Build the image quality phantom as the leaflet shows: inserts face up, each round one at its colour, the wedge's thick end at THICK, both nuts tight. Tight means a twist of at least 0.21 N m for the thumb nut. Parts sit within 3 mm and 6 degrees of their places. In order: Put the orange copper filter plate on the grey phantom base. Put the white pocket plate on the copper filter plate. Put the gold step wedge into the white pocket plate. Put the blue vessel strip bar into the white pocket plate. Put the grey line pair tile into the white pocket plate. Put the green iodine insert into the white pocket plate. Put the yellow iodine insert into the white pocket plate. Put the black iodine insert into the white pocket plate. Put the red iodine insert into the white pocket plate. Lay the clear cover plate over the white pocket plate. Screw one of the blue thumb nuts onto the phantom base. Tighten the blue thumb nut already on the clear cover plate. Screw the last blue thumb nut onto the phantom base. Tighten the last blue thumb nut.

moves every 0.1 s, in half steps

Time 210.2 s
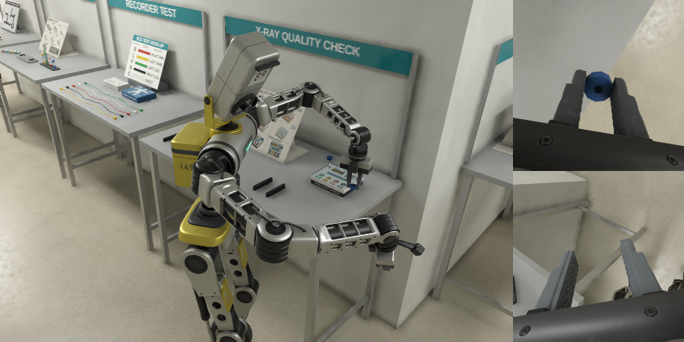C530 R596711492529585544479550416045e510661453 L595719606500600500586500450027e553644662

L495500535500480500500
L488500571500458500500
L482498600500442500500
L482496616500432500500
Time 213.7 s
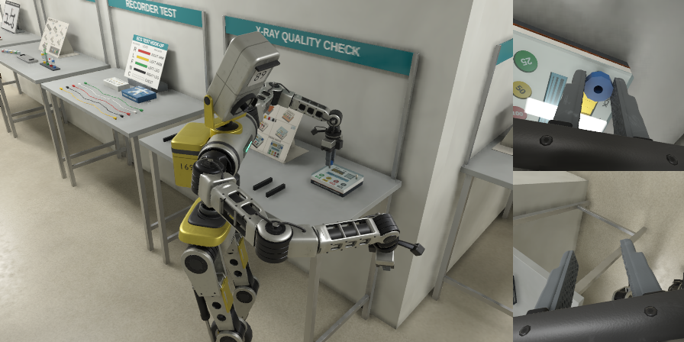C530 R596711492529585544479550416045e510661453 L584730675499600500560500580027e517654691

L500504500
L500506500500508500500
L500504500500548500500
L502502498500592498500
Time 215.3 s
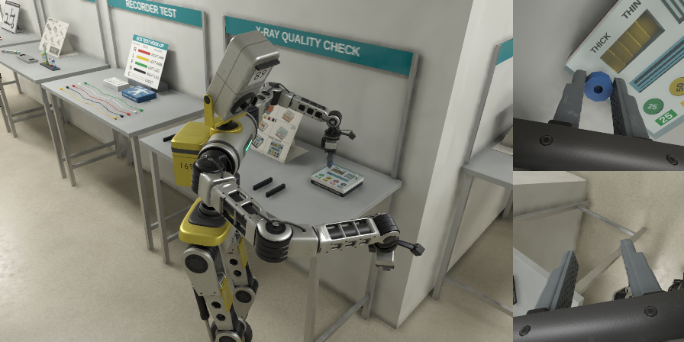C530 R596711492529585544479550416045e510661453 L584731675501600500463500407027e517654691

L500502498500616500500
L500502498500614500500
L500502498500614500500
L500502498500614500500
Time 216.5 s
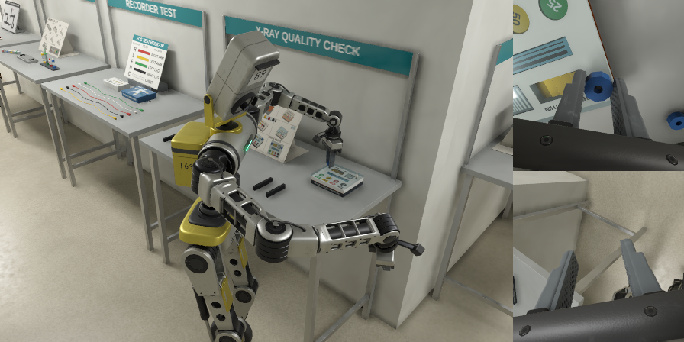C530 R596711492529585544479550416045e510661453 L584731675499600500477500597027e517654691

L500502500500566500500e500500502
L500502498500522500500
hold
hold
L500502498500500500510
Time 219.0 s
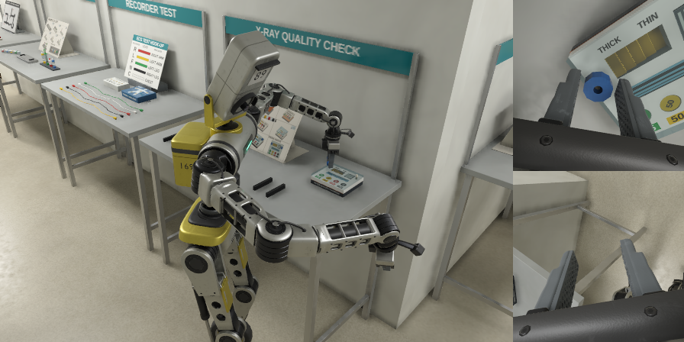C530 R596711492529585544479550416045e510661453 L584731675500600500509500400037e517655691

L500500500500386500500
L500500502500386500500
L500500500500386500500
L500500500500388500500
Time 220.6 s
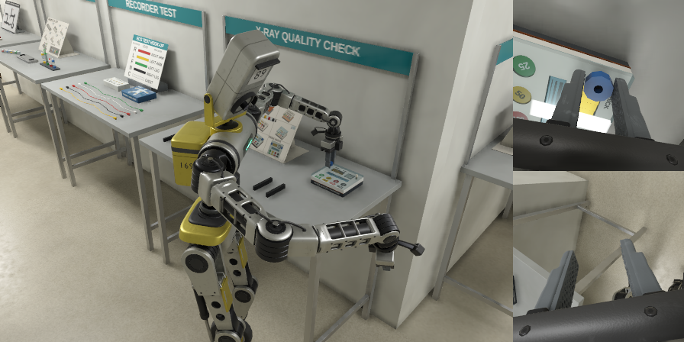C530 R596711492529585544479550416045e510660453 L584731675500600500563500577028e517655691

hold
hold
L500500500500526500500
L500500500500572500500
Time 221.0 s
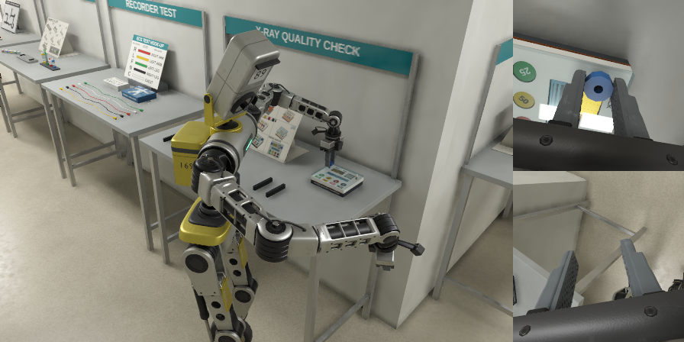C530 R596711492529585544479550416045e510660453 L584731675500600500575500566027e517655691

L500500500500604500500
L500500500500612500500
L500500500500614500500
L500500500500614500500
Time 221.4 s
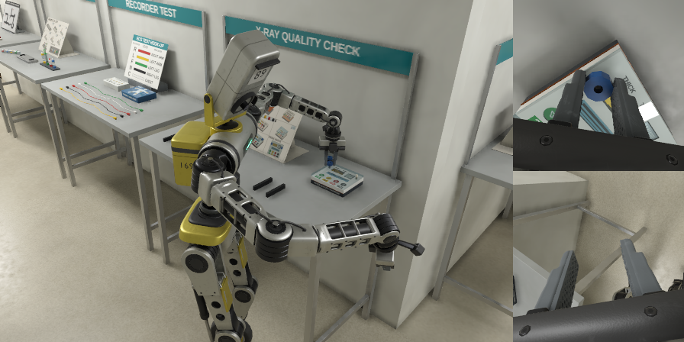C530 R596711492529585544479550416045e510660453 L584731675500600500599500487027e517655691

L500500500500614500500
L502500500500614500500
L502500498500614500500
L500500498500612500500
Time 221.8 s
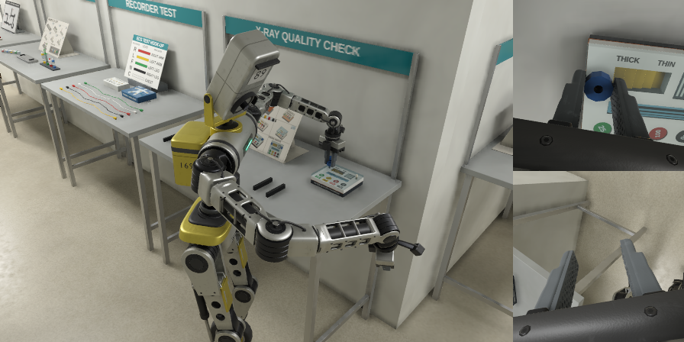C530 R596711492529585544479550416045e510660453 L584731675500600500562500422027e517655691

L500500498500612500500
L500500498500614500500
L500500498500614500500
L500500498500614500500
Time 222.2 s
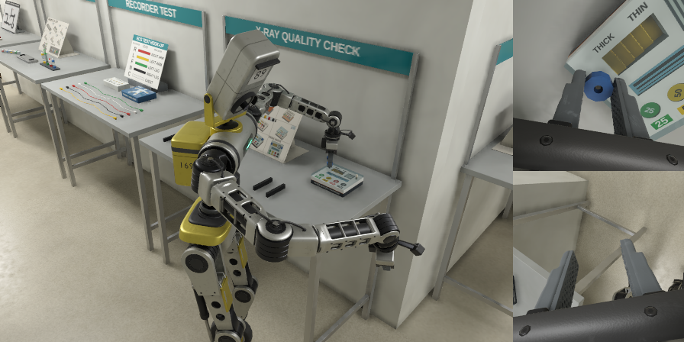C530 R596711492529585543479550416045e510660453 L584732675500600500471500404027e517655691

L500500498500614500500
L500500498500614500500
L500500498500614500500
L500500498500614500500
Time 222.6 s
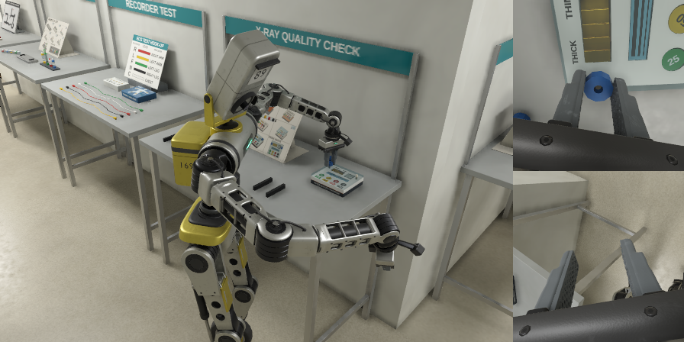C530 R596711492529585544479550416045e510660453 L584732675500600500408500461027e517655691

L500500498500614500500
L500500498500614500500
L500500498500612500500
L500500498500612500500
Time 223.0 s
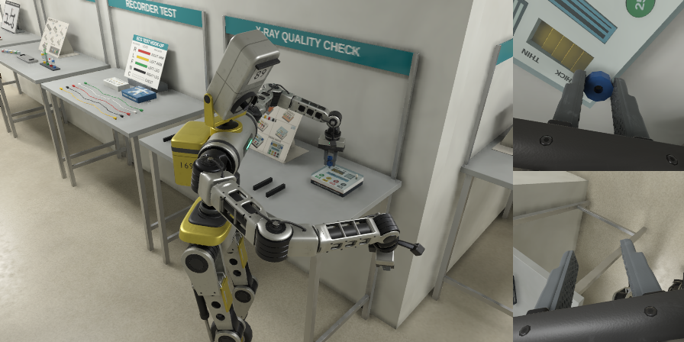C530 R596711492529585543479550416045e510660453 L584732675500600500411500545027e517655691

L500500498500614500500
L500500498500614500500
L500500498500614500500
L500500500500614500500
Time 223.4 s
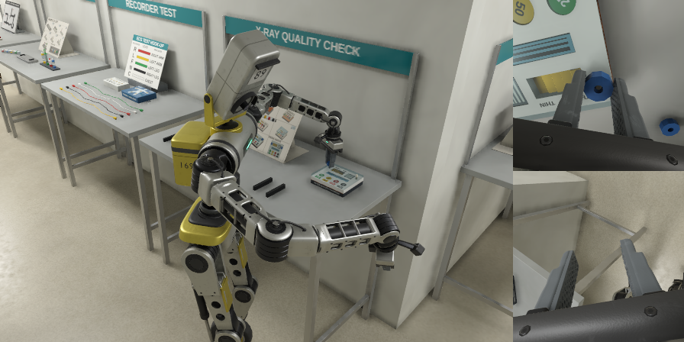C530 R596711492529585544479550416045e510660453 L584732675500600500467500594027e517655691

L500500500500588500500
L500500498500542500500
hold
hold
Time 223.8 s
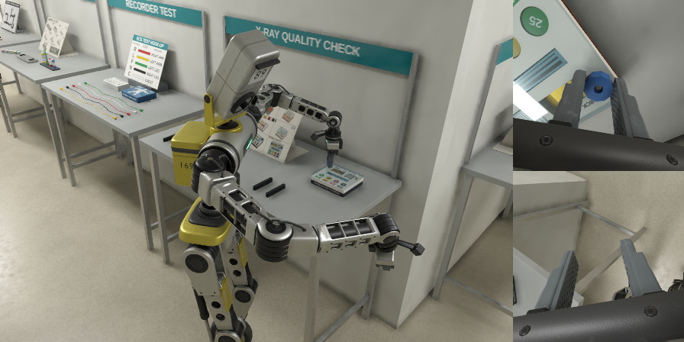C530 R596711492529585543479550416045e510660453 L584732675500600500506500600027e517656691

L500500498500500500510
L500500498500500500509
L500500500
hold
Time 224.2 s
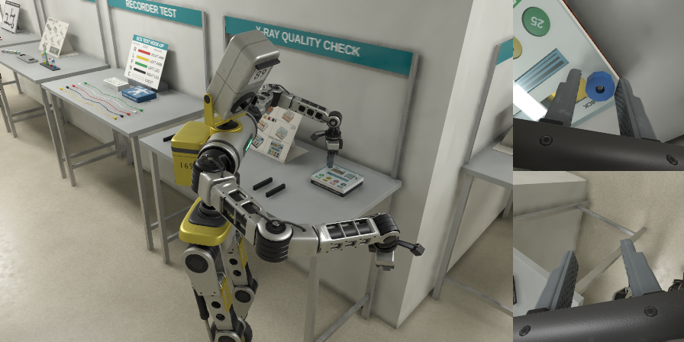C530 R596711492529585544479550416045e510660453 L584732675500600500507500600036e517656691

L500500502500490500500
L500500500500450500500
L500500500500410500500
L500500500500392500500
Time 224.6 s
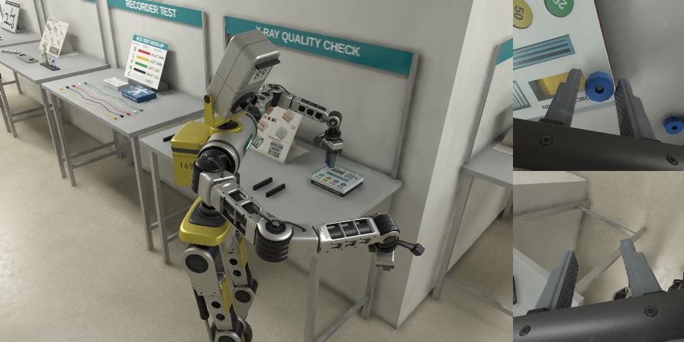C530 R596711492529585544479550416045e510660453 L584732675500600500461500592036e517656691

L500500500500386500500
L500500500500386500500
L500500500500386500500
L500500500500386500500
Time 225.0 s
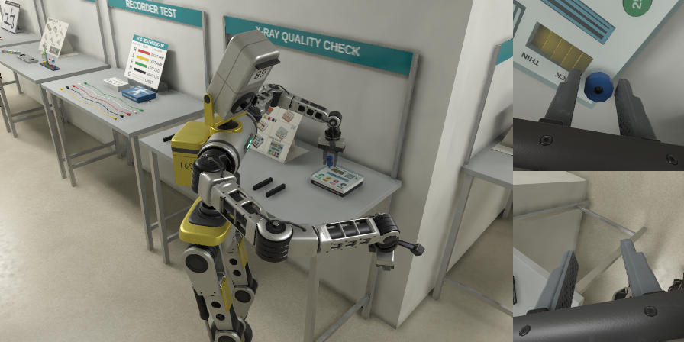C530 R596711492529585544479550416045e510660453 L584732675500600500404500529036e517656691

L500500500500388500500
L500500500500388500500
L500500500500386500500
L502500500500386500500
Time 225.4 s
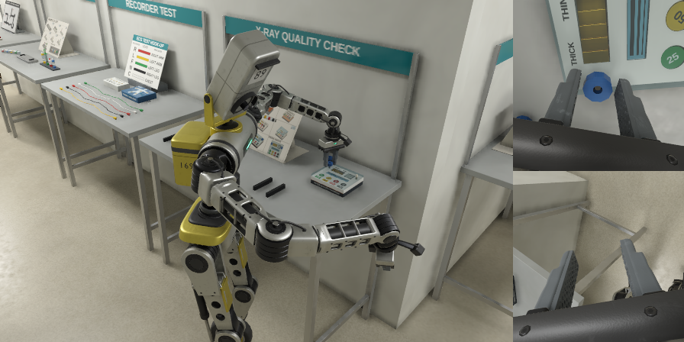C530 R596711492529585544479550416045e510660453 L584732675500600500416500445036e517656691

L502500500500386500500
L500500500500386500500
L500500500500388500500
L500500500500388500500
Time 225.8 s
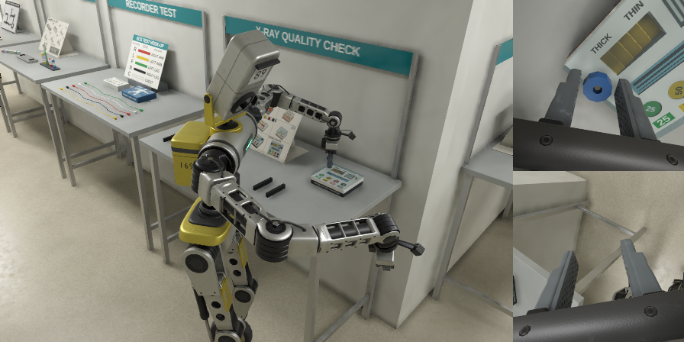C530 R596711492529585544479550416045e510660453 L584732675500600500487500401036e517656691

L500500500500386500500
L500500502500386500500
L500500502500386500500
L500500500500386500500
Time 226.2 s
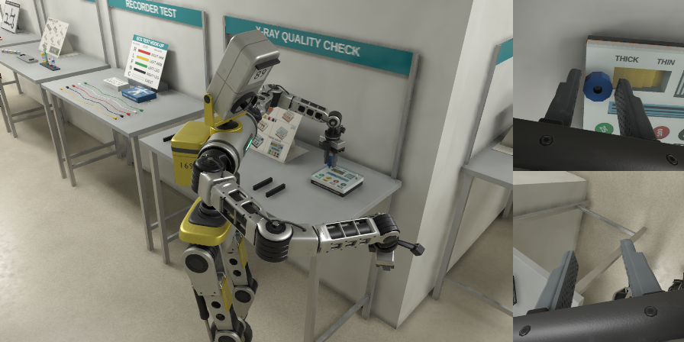C530 R596711492529585544479550416045e510660453 L584732675500600500568500427036e517656691

L500500500500388500500
L498500500500388500500
L498500500500386500500
L500500500500386500500
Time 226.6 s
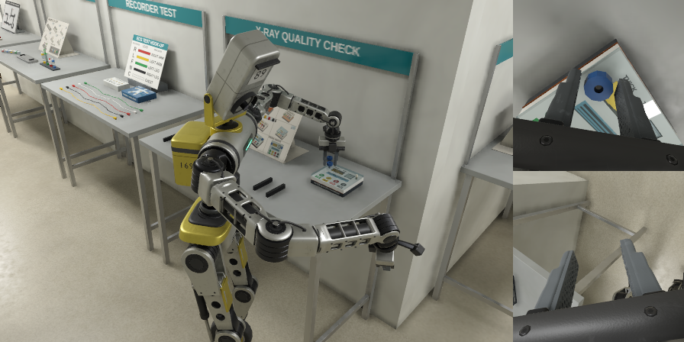C530 R596711492529585544479550416045e510660453 L584732675500600500600499505036e516656691

L500500500500388502500
L500500500500388502500
L500500500500394500500
L500500500500434500500
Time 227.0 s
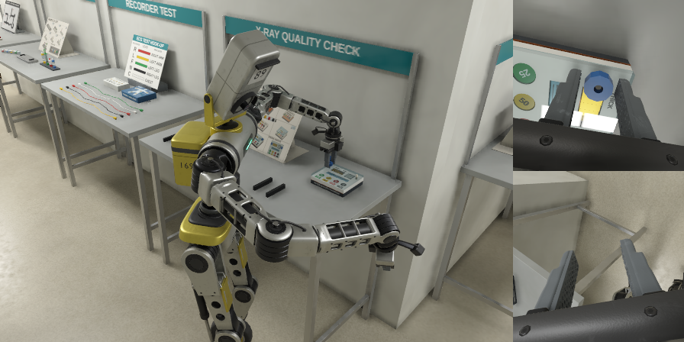C530 R596711492529585544479550416045e510660453 L584732675500600500571500570036e517656691

L500500500500478500500
hold
hold
L500500500500500500464
hold
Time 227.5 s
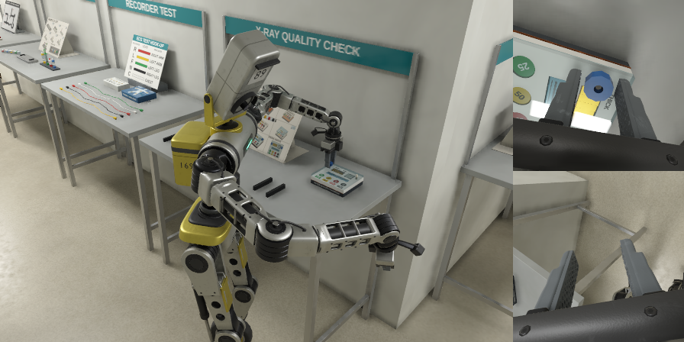C530 R596711492529585544479550416045e510660453 L584732675500600500564500577027e517656691

hold
hold
L500500500500508500500
L500500500500548500500
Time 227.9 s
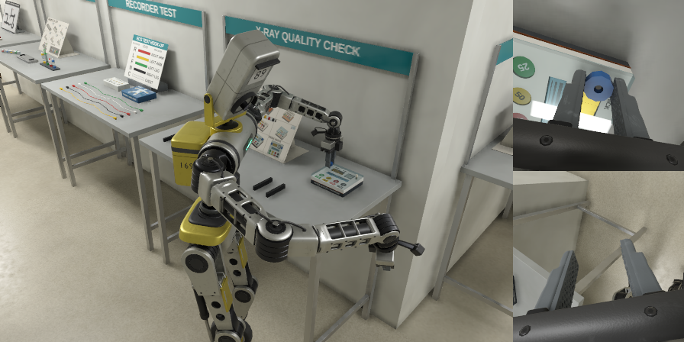C530 R596711492529585544479550416045e510660453 L584732675500600500565500576027e517656691

L500500500500592500500
L500500500500610500500
L500500500500612500500
L500500500500614500500
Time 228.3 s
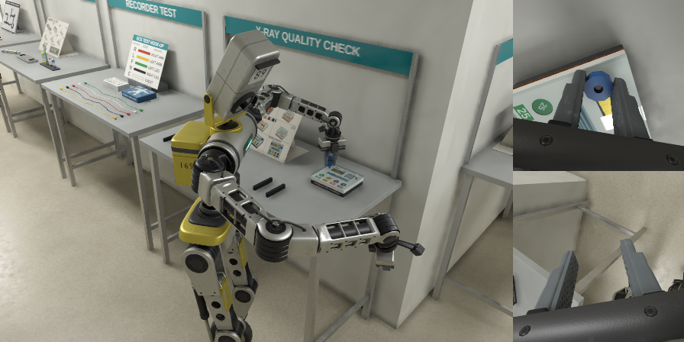C530 R596711492529585544479550416045e510660453 L584732675500600501600500509027e517656691

L500500500500614500500
L500500500500614500500
L502500500500614500500
L502500500500614500500
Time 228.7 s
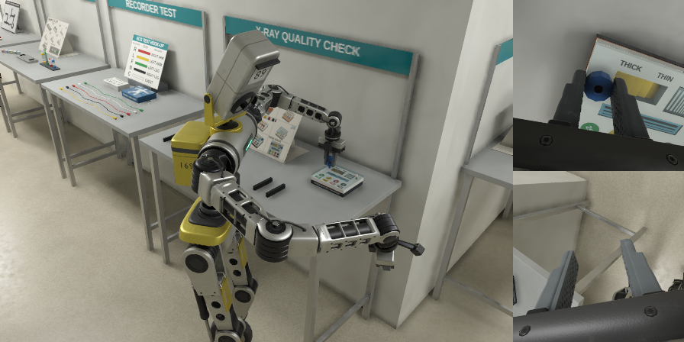C530 R596711492529585544479550416045e510660453 L584732675500600500571500429027e516656691

L502500500500612500500
L502500500500612500500
L502500498500614500500
L502500498500614500500
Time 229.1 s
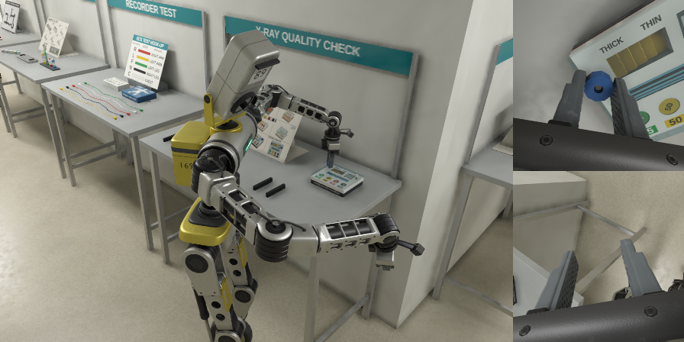C530 R596711492529585544479550416045e510660453 L584732675501600500492500400027e516656691

L502500498500614500500
L502500498500614500500
L500500498500614500500
L500500498500614500500
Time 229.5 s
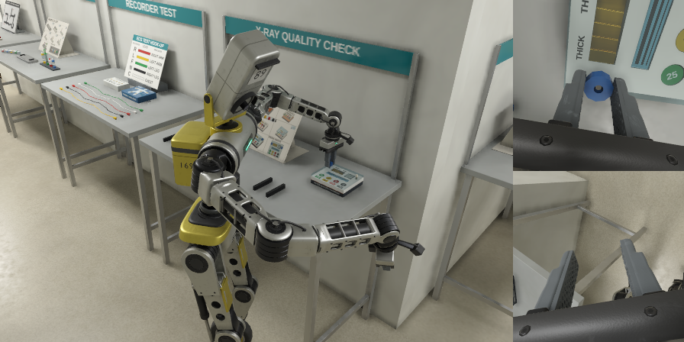C530 R596711492529585544479550416045e510660453 L584732675500600499418500442027e516657691

L500500498500614500500
L500500498500614500500
L500500498500614500500
L500500498500614500500
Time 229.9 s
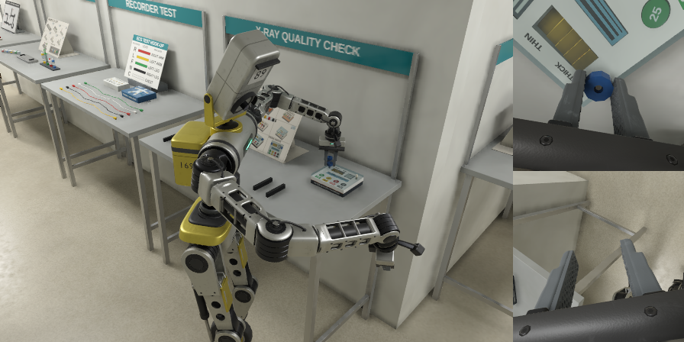C530 R596711492529585543479550416045e510660453 L584732675500600500403500525027e517657691

L500500498500612500500
L500500498500612500500
L500500498500614500500
L500500498500614500500
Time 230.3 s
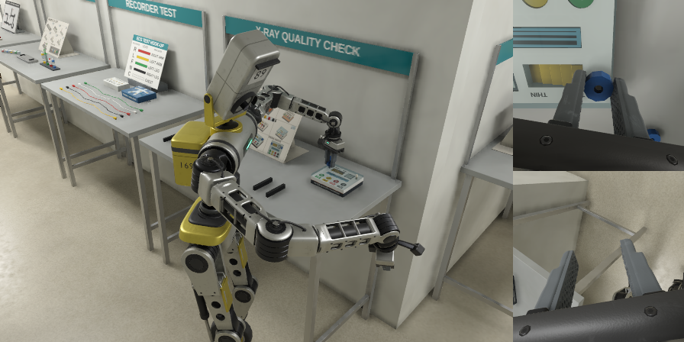C530 R596711492529585544479550416045e510660453 L584732675499600500457500590027e517657691

L500500498500606500500
L500500498500566500500
hold
L500500498500504500500
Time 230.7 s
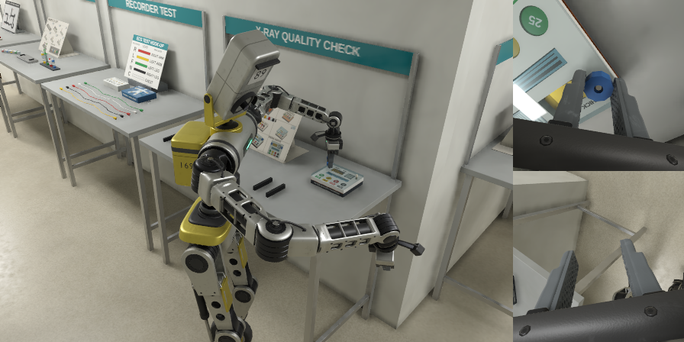C530 R596711492529585544479550416045e510660453 L584732675500600500506500600027e517657691

hold
hold
L500500498500498500510
L500500498500498500509
